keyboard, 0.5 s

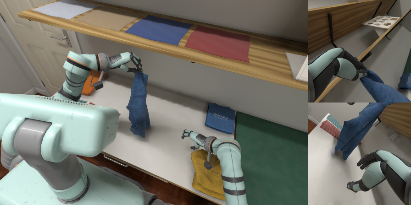R 192 656 357, -19 95 24, -60 -31 74, 48, tips 13 9 104, 18 69 106, 3 69 105. L -38 350 484, 65 70 27, -65 71 -27, 0, tips 12 -32 105, 18 -42 105, 3 -41 105. Base. Camera 1641, 4 74 67, 100 -5 0

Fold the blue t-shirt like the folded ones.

R> a44 f36 w26 i2 q4 j2
